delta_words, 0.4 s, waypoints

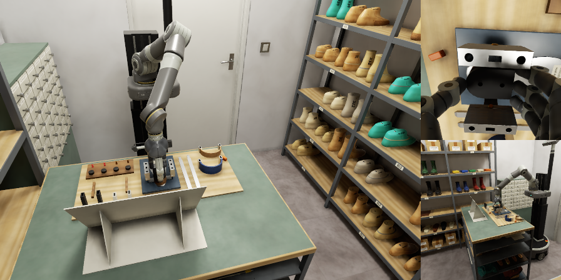R -200 780 934, 2 100 -1, -26 1 96, 73, tips 0 -51 176, 30 45 178, 0 45 178, -30 45 178. Base. Camera 858, 2 55 84, 100 -4 0

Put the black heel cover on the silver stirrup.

R down 16 tipaway 0 close 14t500510499i500493499m500493499r500495499 B500500500
